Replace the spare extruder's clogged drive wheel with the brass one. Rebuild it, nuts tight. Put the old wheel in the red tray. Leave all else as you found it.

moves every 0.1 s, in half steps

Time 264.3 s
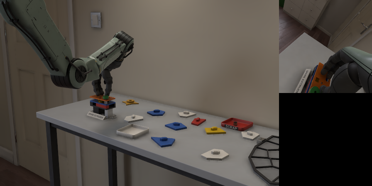C515 R465604650500600500435500576027t515538646i531584650m509584650r486548579e446564558

R512500484t501492502
R506502478t503490502
R500502476t505489502
R492502476t507488503
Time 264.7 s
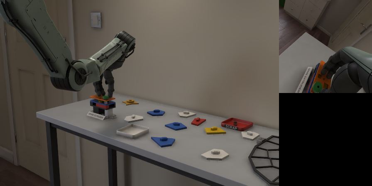C515 R466604647500600501435500576036t511529648i531584650m509584650r486548579e446566555

R482504481t510492502
R475504491t511497501
R474502499t509502500
R478500507t506506500
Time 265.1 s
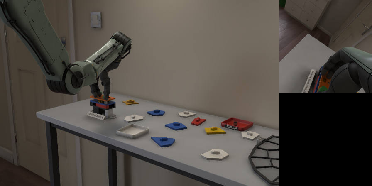C515 R462605645500600500435500576046t523519650i531584650m509584650r486548579e444568553

R484500515t503509500
R490500520t500510499
R496498523t497511499
R506498524t493511498
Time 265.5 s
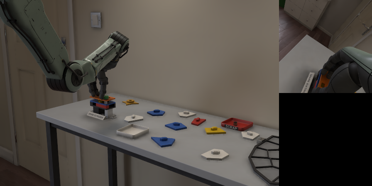C515 R460605648500600499435500576039t530526649i531584650m509584650r486548579e443567555

R514500520t490508499
R522500517
R528500511
R527500500t484496500
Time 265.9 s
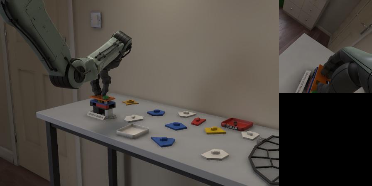C515 R463604651500600500435500576023t523542647i531584650m509584650r486548579e445565558

R522502487t488491501
R516502479t490487501
R507500477t496486502
R496500480t501489501
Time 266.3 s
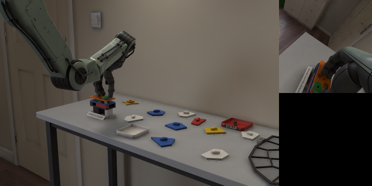C515 R466604647500600500435500576036t510529648i531584650m509584650r486548579e446565556

R488502484t505492501
R484502488t507496501
R480500493t508500501
R479500500t509503501
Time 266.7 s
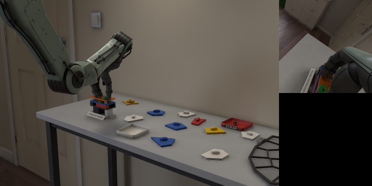C515 R463605645500600500435500576046t514519649i531584650m509584650r486548579e444568553

R479500508t509507500
R482500517t507511500
R487500523t504514499
R497500527t499516499
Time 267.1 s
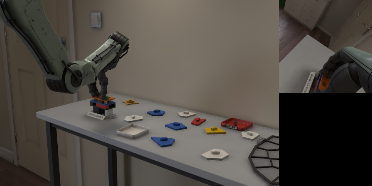C515 R459605647500600500435500576041t528524650i531584650m509584650r486548579e443567554

R509498526t495515498
R517498520t491511498
R524498516
R526498507t487500499
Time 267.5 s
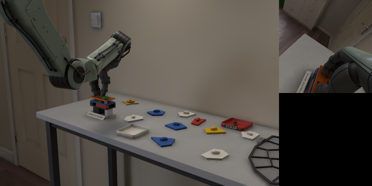C515 R462604651500600500435500576025t523540647i531584650m509584650r486548579e445565557

R525500496t490494501
R519500488t492490502
R513500482t496487502
R506502478t500486502
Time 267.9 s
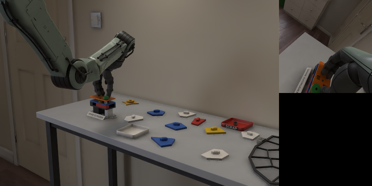C515 R465604649500600500435500576027t512538647i531584650m509584650r486548579e446565557

R499502477t503487502
R489502479t506489502
R481502485t509493502
R478502494t510498502
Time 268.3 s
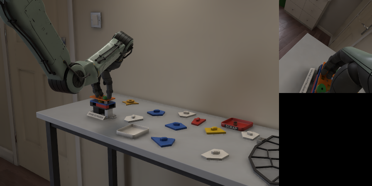C515 R463604645500600500435500576045t515520649i531584650m509584650r486548579e445567553

R479502503t509503501
R479502511t507507500
R484500518t503509499
R493498523t500512499
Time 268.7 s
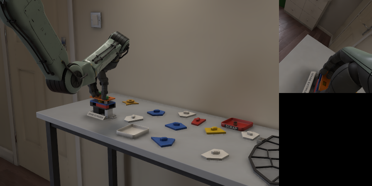C515 R460605647500600500435500576046t527519650i531584650m509584650r486548579e443568554

R500498524t497513498
R510498525t493514498
R518500522t490511498
R524500516
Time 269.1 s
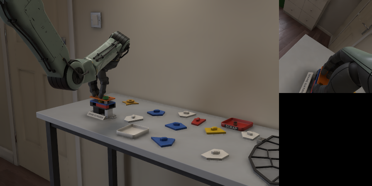C515 R460605650500600499435500576032t533533648i531584650m509584650r486548579e444566557

R529498510t485502500
R525500496t487495500
R520500486t490491501
R513500479t493488502
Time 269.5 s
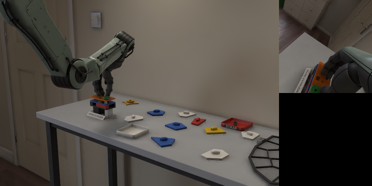C515 R465604649500600500435500576028t513537646i531584650m509584650r486548579e446565557

R504500477t498487503
R495502479t502489502
R488502484t506491502
R482502490t509494501
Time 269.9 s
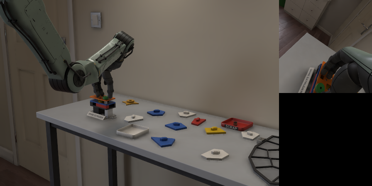C515 R464604645501600500435500576041t510524648i531584650m509584650r486548579e445567554

R478502494t510498501
R477502501t510502501
R478502510t509507500
R473502503t506510500
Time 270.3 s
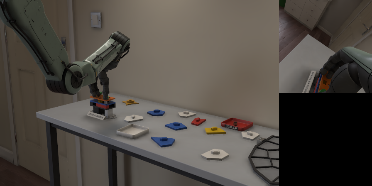C515 R460604645500600500435500576046t522518650i531584650m509584650r486548579e443568553

R474502490t503513499
R500500479t500510499
R533498476t497503499
R550498489t496500500
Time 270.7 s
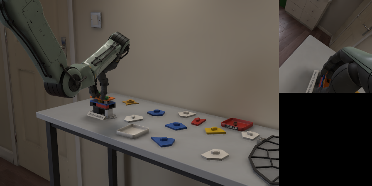C515 R462604641500600500435500576035t522530649i531584650m509584650r486548579e442570550

R551502506t497498500
R530502508
R509500502
hold
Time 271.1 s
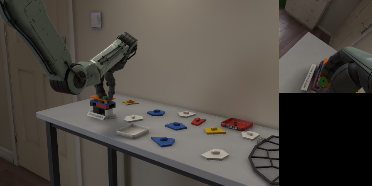C515 R468605642500600500435500576036t520529649i531584650m509584650r486548579e446568552

hold
R506500514
R510500525
R494500522
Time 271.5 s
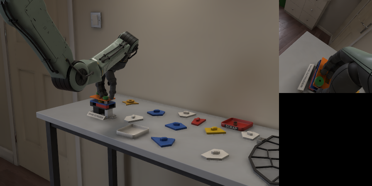C515 R469605645500600500435500576036t520528649i531584650m509584650r486548579e447566554

R477500514
R476498500
R481498491
R481500491t503505500
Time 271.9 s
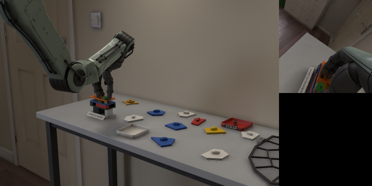C515 R465604645501600500435500576041t516523649i531584650m509584650r486548579e445567554

R478502494t504507499
R477502501
R478502507t505511499
R482502514t504514499
